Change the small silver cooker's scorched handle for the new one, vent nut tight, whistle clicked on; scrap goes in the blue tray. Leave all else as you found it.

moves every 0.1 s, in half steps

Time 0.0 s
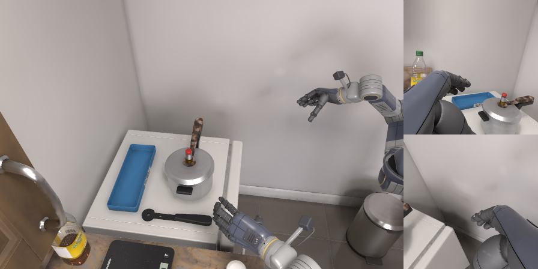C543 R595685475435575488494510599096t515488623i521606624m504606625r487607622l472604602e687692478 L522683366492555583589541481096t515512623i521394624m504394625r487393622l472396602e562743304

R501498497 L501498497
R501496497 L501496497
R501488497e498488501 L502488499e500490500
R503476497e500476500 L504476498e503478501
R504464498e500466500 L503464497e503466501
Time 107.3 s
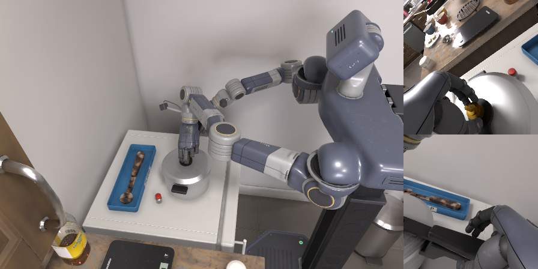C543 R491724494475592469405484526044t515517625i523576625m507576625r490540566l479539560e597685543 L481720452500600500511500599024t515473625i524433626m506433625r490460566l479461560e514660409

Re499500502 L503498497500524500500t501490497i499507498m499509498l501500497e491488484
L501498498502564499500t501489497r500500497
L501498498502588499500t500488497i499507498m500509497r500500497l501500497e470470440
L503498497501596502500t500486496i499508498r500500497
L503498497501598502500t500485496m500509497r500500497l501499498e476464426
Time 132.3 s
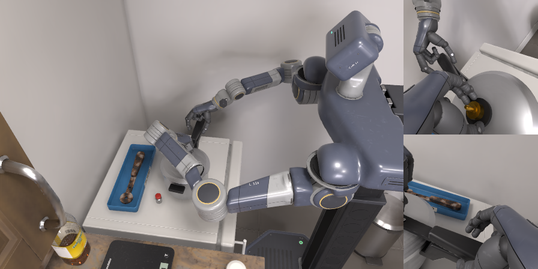C543 R491724494475592469405484526044t515517625i523576625m507576625r490540566l479539560e597685543 L479721452500600499457499409037t516479624i524427625m506427625r490459563l478460557e504672363

L504496499502410501500r500500502e507482427
L504496499502416499500
L504498499502424499500r500501501
L502500499502428499500r500501501e499450490
L502500499501430498500e497458503
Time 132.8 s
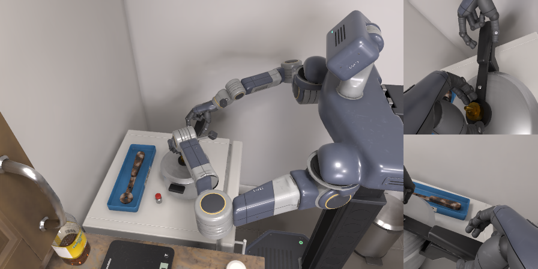C543 R491724494475592469405484526044t515517625i523576625m507576625r490540566l479539560e597685543 L479721452499600500533500406037t516479624i524427625m506427625r490459566l479461560e505662351

L504498499499432498500
L504498499500430500500
L502498499500422500500
L502498499500414500500
L502498499500408500500e493494579
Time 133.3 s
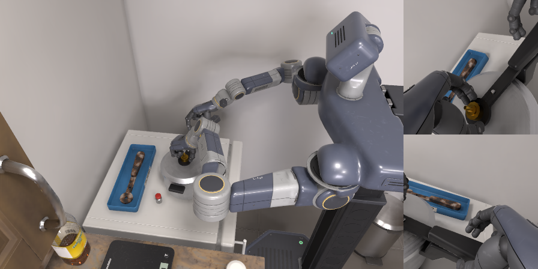C543 R491723494475592469405484526044t515517625i523576625m507576625r490540566l479539560e597685543 L480721452500600500582500443037t516479624i524427625m506427625r490460566l479461560e503657360

L500500500500402500500
L500500500500400500500e502510596
L502500499500400500500
L503500497500400500500e515518600
L503500497499400498500
